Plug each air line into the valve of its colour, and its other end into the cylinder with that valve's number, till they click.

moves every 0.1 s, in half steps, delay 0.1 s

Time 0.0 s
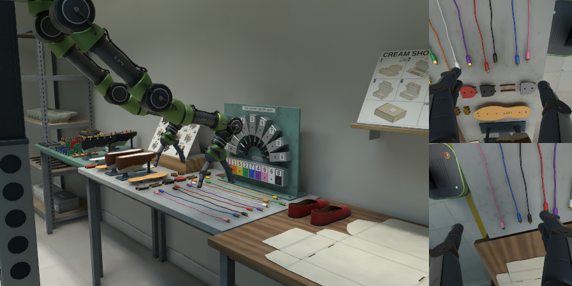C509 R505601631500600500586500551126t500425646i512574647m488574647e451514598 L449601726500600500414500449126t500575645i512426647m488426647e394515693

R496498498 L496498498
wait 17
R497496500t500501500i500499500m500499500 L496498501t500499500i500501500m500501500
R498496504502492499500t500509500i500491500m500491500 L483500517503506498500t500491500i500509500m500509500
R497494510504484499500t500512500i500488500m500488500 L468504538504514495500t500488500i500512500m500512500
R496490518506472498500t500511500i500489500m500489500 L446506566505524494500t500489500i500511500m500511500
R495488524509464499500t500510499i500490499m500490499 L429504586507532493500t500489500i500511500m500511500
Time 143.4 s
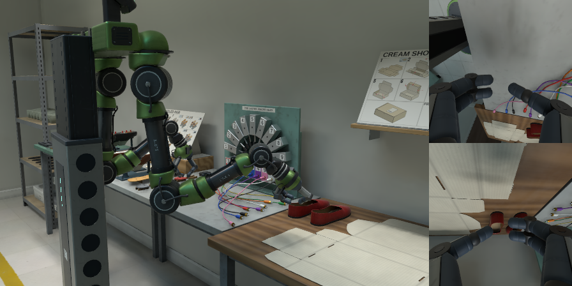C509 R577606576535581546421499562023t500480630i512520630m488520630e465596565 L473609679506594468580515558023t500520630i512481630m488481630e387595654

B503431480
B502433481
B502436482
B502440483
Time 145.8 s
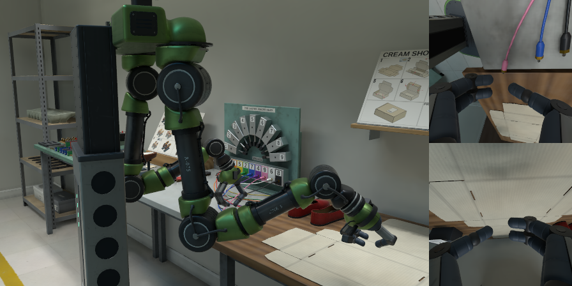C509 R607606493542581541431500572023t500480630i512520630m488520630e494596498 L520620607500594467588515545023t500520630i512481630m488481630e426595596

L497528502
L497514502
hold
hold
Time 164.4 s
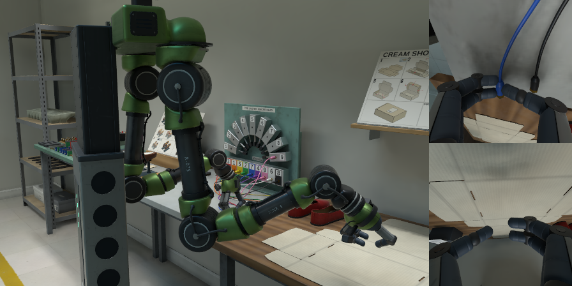C509 R607606493542581541431500572023t500480630i512520630m488520630e494596498 L523630621509595469574515566004t500510625i512489630m488489631e427595595

L497492500
hold
hold
hold
hold
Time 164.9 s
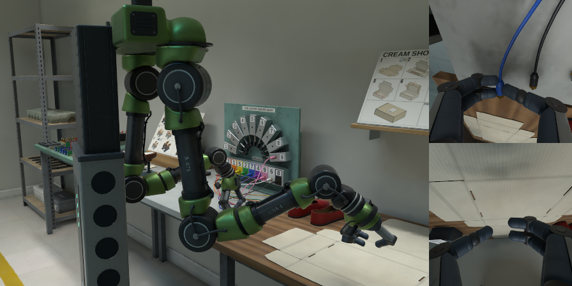C509 R607606493542581541431500572023t500480630i512520630m488520630e494596498 L523629621509595469574515566004t500510625i512489630m488489631e428595595

hold
L498500501
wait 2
L503486510506494501500
L507472520510488500500
L512452533517480500500
L514438544521474502500
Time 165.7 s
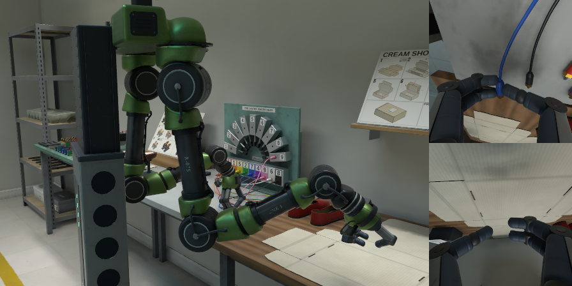C509 R607606493542581541431500572023t500480630i512520630m488520630e494596498 L524627623510595472571513569004t500510625i512489630m488489631e428595595

L519426550527468503500
L521420556530464503500
L524418557531462502500
L526418560531462502500
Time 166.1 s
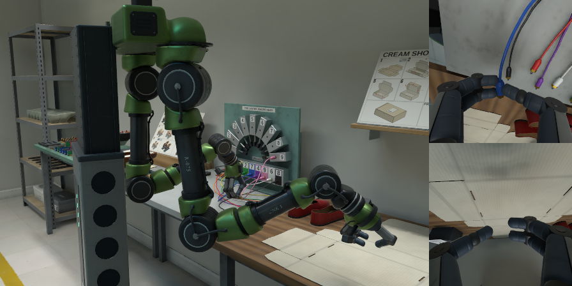C509 R607606493542581541431500572023t500480630i512520630m488520630e494596498 L528614633512599490556502583004t500510625i512489630m488489631e437596599

L526420560531462502500
L527422562532462504500
L529422561532462504500
L530424562531462505500
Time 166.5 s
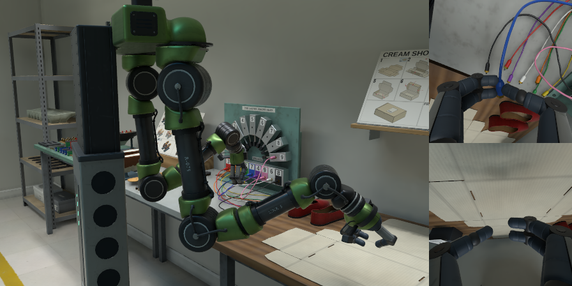C509 R607606493542581541431500572023t500480630i512520630m488520630e494596498 L532602643511599510538487592004t500510625i512489630m488489631e449596603

L533424563530462503500
L534426564531462502500
L535428566531462502500
L538430566532462504500
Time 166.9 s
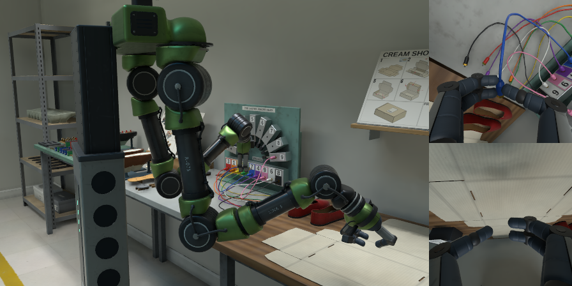C509 R607606493542581541431500572023t500480630i512520630m488520630e494596498 L537592652506597525521474594004t500510625i512489630m488489631e461594605

L538432566532462504500
L541434567531462502500
L542436568531462502500
L543438570531462502500
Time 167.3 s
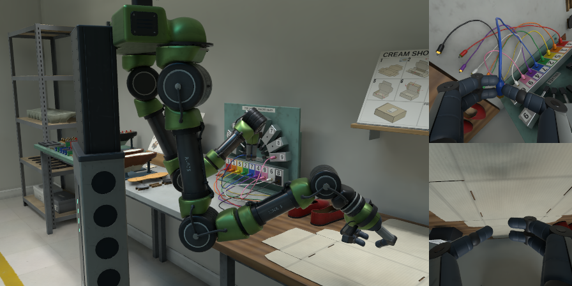C509 R607606493542581541431500572023t500480630i512520630m488520630e494596498 L544580665496590543499456590004t500510625i512489630m488489631e479588609

L544438572532462504500
L544440572532462504500
L545442573532464504500
L547444575533464501500
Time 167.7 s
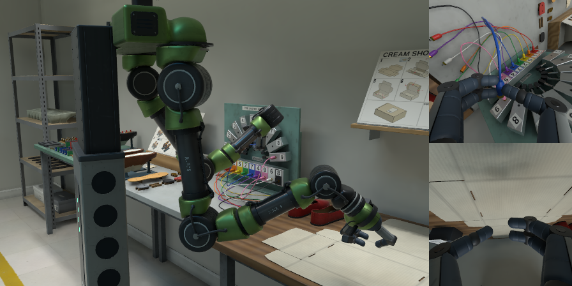C509 R607606493542581541431500572023t500480630i512520630m488520630e494596498 L551571675485582555484443581004t500510625i512489630m488489631e489582612

L547446582533464501500
L545454586531464502500
L530480587528468502500
L514510584523472501500
